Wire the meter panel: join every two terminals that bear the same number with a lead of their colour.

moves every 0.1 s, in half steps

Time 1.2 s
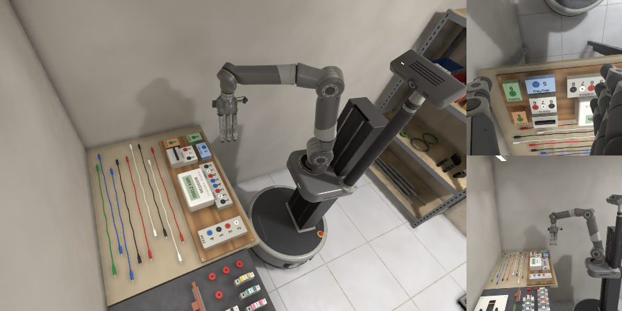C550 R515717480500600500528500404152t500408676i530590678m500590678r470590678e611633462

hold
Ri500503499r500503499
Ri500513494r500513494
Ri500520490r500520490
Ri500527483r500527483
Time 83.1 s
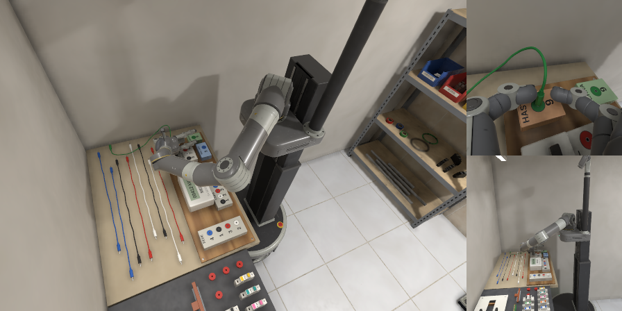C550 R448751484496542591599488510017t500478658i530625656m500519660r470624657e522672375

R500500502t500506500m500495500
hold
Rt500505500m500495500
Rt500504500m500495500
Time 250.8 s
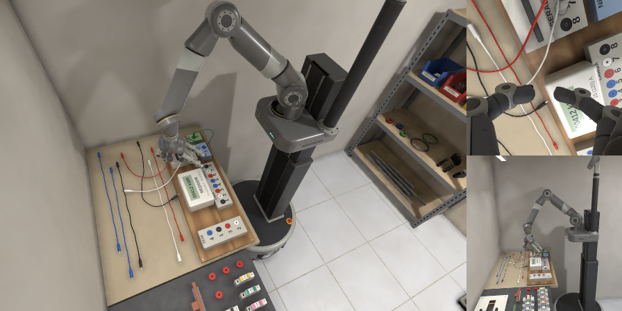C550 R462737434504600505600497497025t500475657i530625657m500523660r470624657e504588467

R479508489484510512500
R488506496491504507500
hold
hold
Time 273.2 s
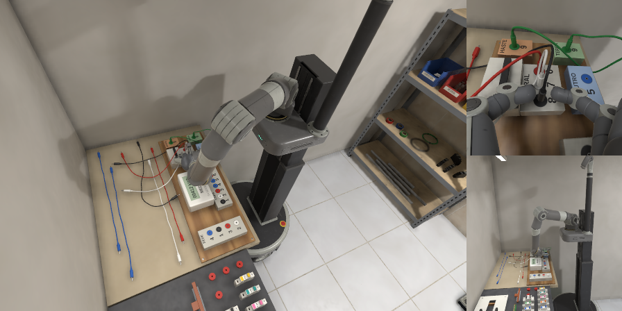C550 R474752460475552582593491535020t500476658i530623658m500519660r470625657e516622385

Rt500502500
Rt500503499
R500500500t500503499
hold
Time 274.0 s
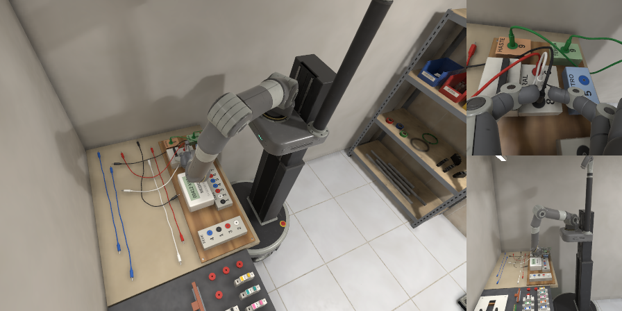C550 R474751460477554581593488534011t500481658i530622659m500515660r470625657e514619387

Rt500504500m500495500
Rt500504500m500495500
Rt500500499m500499499
Rt500504497i500501499m500494496r500498501
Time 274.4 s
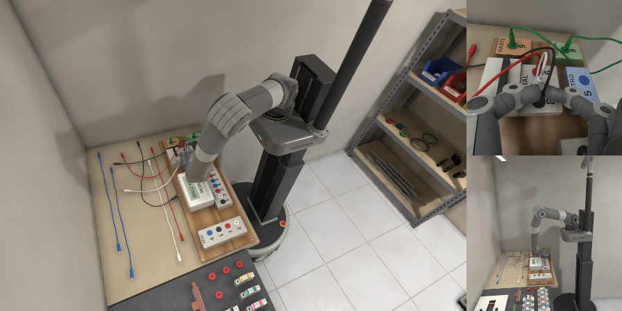C550 R474751460477554581593488534005t500484659i530622659m500511661r470625657e514619387

Rt500507496i500497502m500489494r500495505
Rt500509495i500494505m500487493r500493506
Ri500493506r500492506
R500500500500500498500i500495504m500488494r500492506
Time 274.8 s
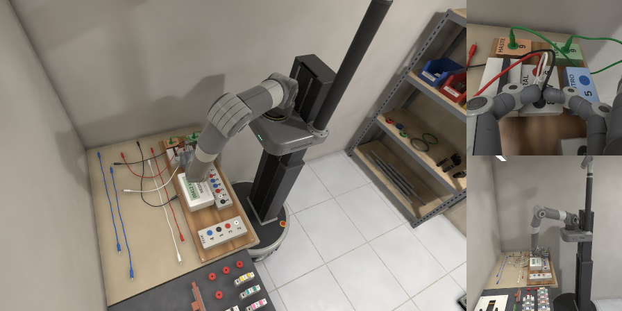C550 R474751460477554581593489534002t500483659i530614666m500508659r470617663e514619387

R502500500t500510494i500495503r500492506
Rr500492505
R502504500i500498502r500492505
R502510500r500492505
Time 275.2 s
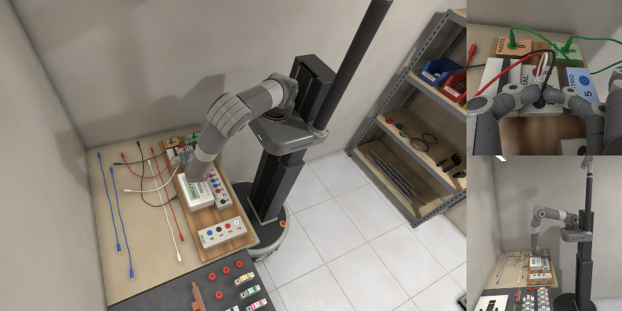C550 R474751460477554581593488534001t500483659i530605672m500508659r470608669e514619387

R502516500r500492505
R502522498i500499500r500493504
R502524498i500497502r500496502
R500524498i500495503r500498501
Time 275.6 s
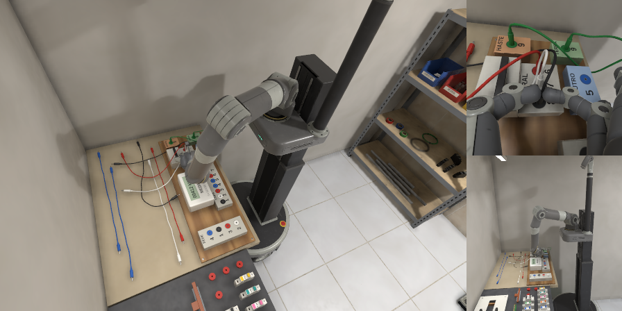C550 R474753460477554581593488534001t500483659i530606671m500508658r470599675e513621387

R500526498
Ri500498501r500498501
hold
Ri500498501
hold
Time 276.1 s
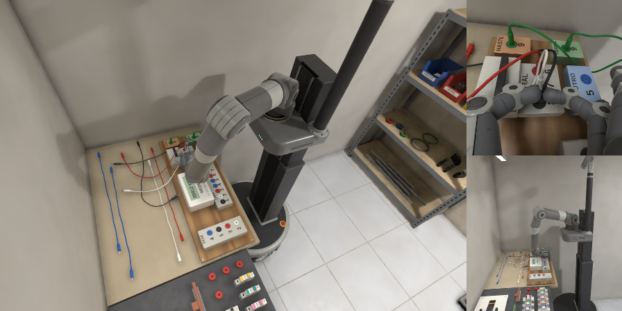C550 R474753460477554581594489534001t500484658i530602674m500508656r470597676e513621387

R501518496t500508496i500501499m500491498r500502499
R500504498t500501498i500511493m500500501r500513492
R500498498t500494500i500519487m500511503r500517490
Rt500491501i500519486m500515503r500521486
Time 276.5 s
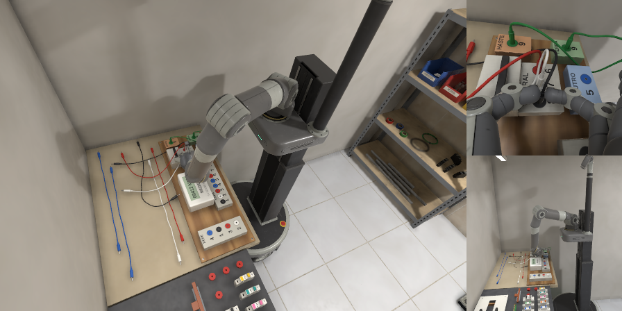C550 R474753460477555581593488534009t500481658i530615665m500514658r470611668e513620387

R503490492t500491500i500513490m500514503r500515489
R506478477t500493501m500507501r500510492
R505462468495502503500t500497499m500502500
R499448467488506512500t500500499i500501499
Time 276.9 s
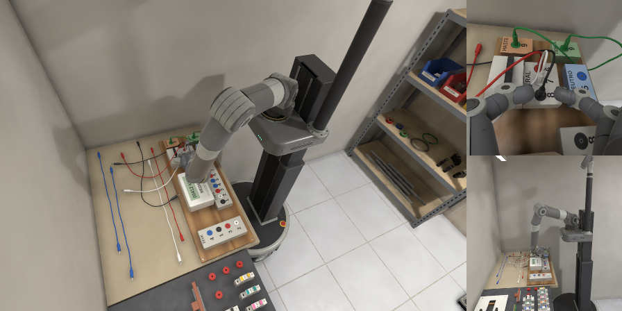C550 R475748456477555580593489534026t500474658i530624657m500523660r470623658e516614388

R492442473474510524500t500501500
R483444481457516534500e542404533
R473450488446524538500
R467456491440528538500
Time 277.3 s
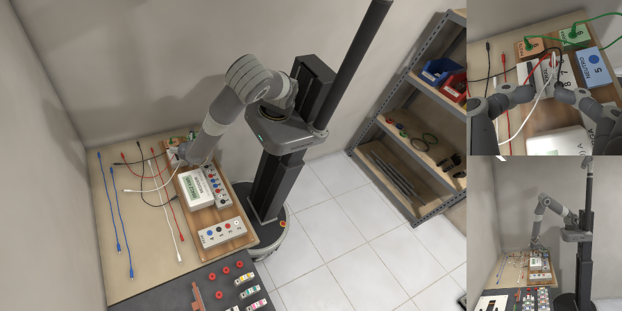C550 R470735450470574561595526516025t500475658i530625657m500523660r470624657e524594395

R460460494438528533500
R456466495439528527500
R450470497440530523500
R442474497441532517500
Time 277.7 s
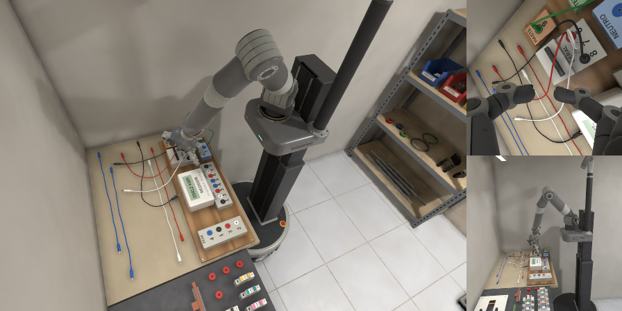C550 R460728448464588530587543477025t500475658i530625657m500523660r470624657e529582403

R436478498443530514500
R429482502448530510500e448476575
R429486502452528507500e445486573
R423490499453528503500e440500562
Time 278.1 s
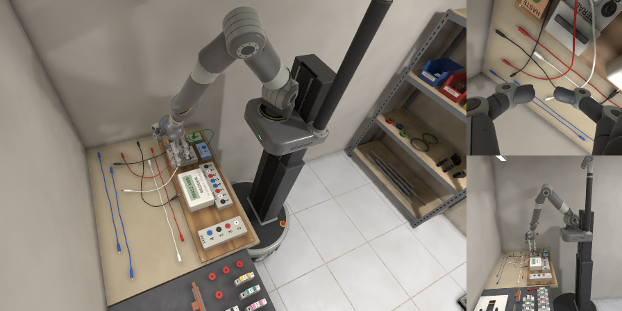C550 R445724448461592503574533442025t500475658i530625657m500523660r470624657e519576419

R415496500454530499500e436512561
R409504501458528496500e430522560
R403508502462526496500e430534552
R401516501466524495500
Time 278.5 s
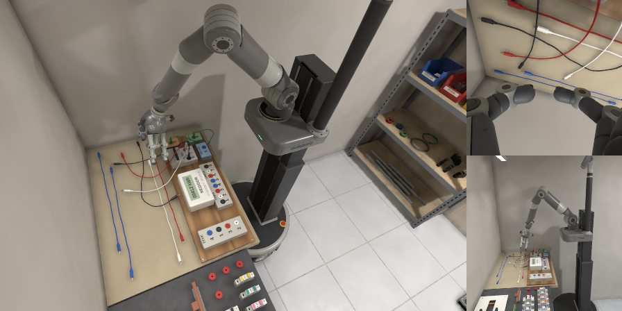C550 R424725447462591483559510420025t500475658i530625657m500523660r470624657e504580431

R401524499471522494500
R399532499475518494500
R401540501478516497500
R405552500482514497500
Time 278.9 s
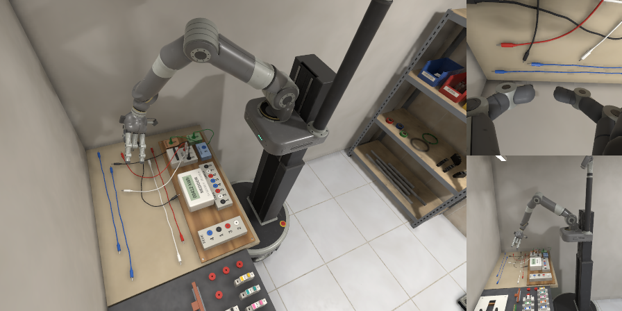C550 R403732447464589472547492412025t500475658i530625657m500523660r470624657e489594439

R411564499486510498500
R421580498490508499500
R436590498492506499500
R458586498496502501500
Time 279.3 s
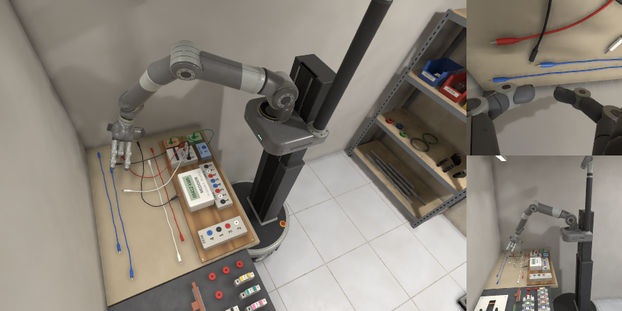C550 R387749447465588468542484411025t500475658i530625657m500523660r470624657e477615444

R476576498
R488560498
R494544497
R498524498
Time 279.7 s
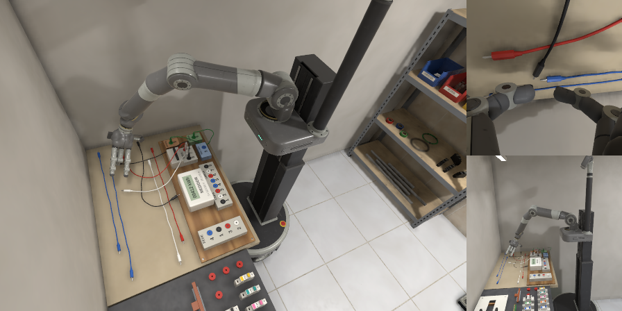C550 R385760447464587467542484411025t500475658i530625657m500523660r470624657e473627446

hold
hold
hold
hold
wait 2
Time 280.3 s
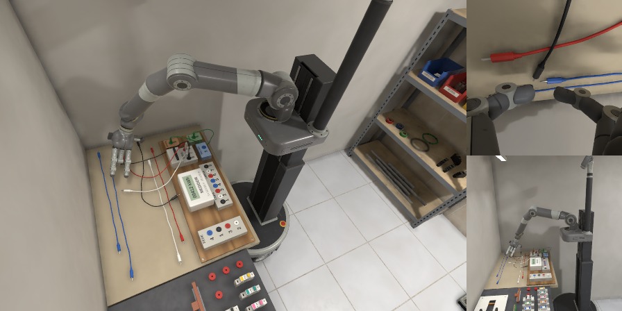C550 R385761447464587467542484411025t500475658i530625657m500523660r470624657e473628446

R502516502
R503530505
R503534505
R502530502
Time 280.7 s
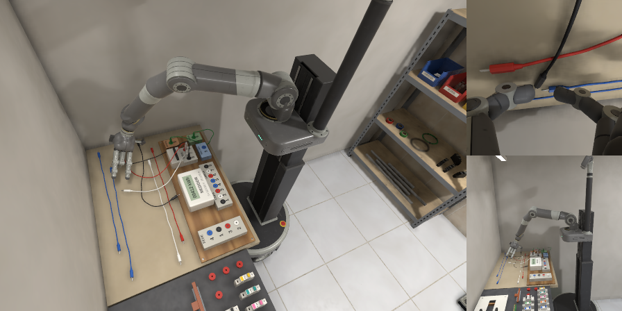C550 R385766447464587467543484411025t500475658i530625657m500523660r470624657e472631447

R504526503
R502518500
R500508500
hold
